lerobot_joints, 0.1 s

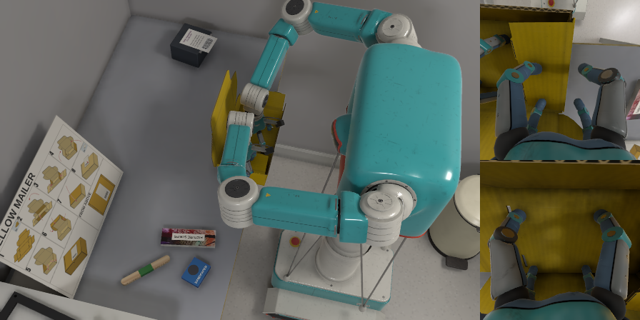R joints 66 38 -87 100 70 -71 34, 398 -138 813, 0 0 -100, 71 70 0, 122, tips 0 -69 123, 68 0 123, 0 67 123, -69 0 123. L joints 81 21 -88 88 82 -74 41, 408 12 880, 1 0 -100, -73 69 0, 75, tips 0 44 123, 44 0 124, 0 -44 123, -44 0 123. Torso joints 495. Base. Camera 247 824 2283, 10 -51 -86, -98 -22 2
{"right_j1.pos": 65.9, "right_j2.pos": 38.4, "right_j3.pos": -87.2, "right_j4.pos": 99.9, "right_j5.pos": 69.7, "right_j6.pos": -70.7, "right_j7.pos": 33.6, "right_grip.pos": 97, "right_thumb_x.pos": 0.0, "right_thumb_y.pos": -68.8, "right_thumb_z.pos": 122.8, "right_index_x.pos": 68.3, "right_index_y.pos": 0.0, "right_index_z.pos": 122.9, "right_middle_x.pos": 0.0, "right_middle_y.pos": 67.0, "right_middle_z.pos": 122.9, "right_ring_x.pos": -68.6, "right_ring_y.pos": 0.0, "right_ring_z.pos": 122.6, "left_j1.pos": 81.0, "left_j2.pos": 20.7, "left_j3.pos": -88.0, "left_j4.pos": 88.1, "left_j5.pos": 81.7, "left_j6.pos": -74.2, "left_j7.pos": 41.0, "left_grip.pos": 59, "left_thumb_x.pos": 0.0, "left_thumb_y.pos": 43.8, "left_thumb_z.pos": 123.3, "left_index_x.pos": 43.7, "left_index_y.pos": 0.0, "left_index_z.pos": 123.5, "left_middle_x.pos": 0.0, "left_middle_y.pos": -44.1, "left_middle_z.pos": 123.2, "left_ring_x.pos": -43.6, "left_ring_y.pos": 0.0, "left_ring_z.pos": 123.1, "t1.pos": 495.1, "forward.pos": 0.0, "left.pos": 0.0, "turn_left.pos": 0.0}

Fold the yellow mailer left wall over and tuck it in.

{"right_j1.pos": 65.2, "right_j2.pos": 38.1, "right_j3.pos": -87.7, "right_j4.pos": 99.1, "right_j5.pos": 69.0, "right_j6.pos": -70.0, "right_j7.pos": 33.5, "right_grip.pos": 97, "right_thumb_x.pos": 0.0, "right_thumb_y.pos": -67.0, "right_thumb_z.pos": 123.6, "right_index_x.pos": 67.8, "right_index_y.pos": 0.0, "right_index_z.pos": 123.2, "right_middle_x.pos": 0.0, "right_middle_y.pos": 68.3, "right_middle_z.pos": 123.0, "right_ring_x.pos": -67.1, "right_ring_y.pos": 0.0, "right_ring_z.pos": 123.6, "left_j1.pos": 81.0, "left_j2.pos": 20.5, "left_j3.pos": -88.1, "left_j4.pos": 87.7, "left_j5.pos": 81.7, "left_j6.pos": -74.2, "left_j7.pos": 40.6, "left_grip.pos": 59, "left_thumb_x.pos": 0.0, "left_thumb_y.pos": 43.8, "left_thumb_z.pos": 123.3, "left_index_x.pos": 45.6, "left_index_y.pos": 0.0, "left_index_z.pos": 124.0, "left_middle_x.pos": 0.0, "left_middle_y.pos": -44.3, "left_middle_z.pos": 123.6, "left_ring_x.pos": -43.9, "left_ring_y.pos": 0.0, "left_ring_z.pos": 123.1, "t1.pos": 494.5, "forward.pos": 0.0, "left.pos": 0.0, "turn_left.pos": 0.0}
